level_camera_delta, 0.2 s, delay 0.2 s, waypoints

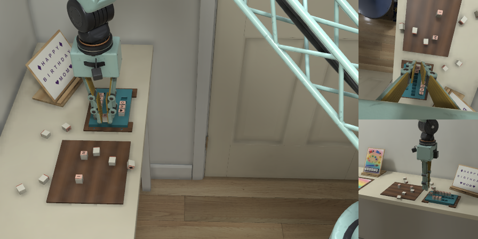R -204 960 1002, 0 100 -2, -100 0 1, 17. Base. Camera 1035, 1 70 71, 100 -1 0

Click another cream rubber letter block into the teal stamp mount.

R505500600502500501492 B499500500
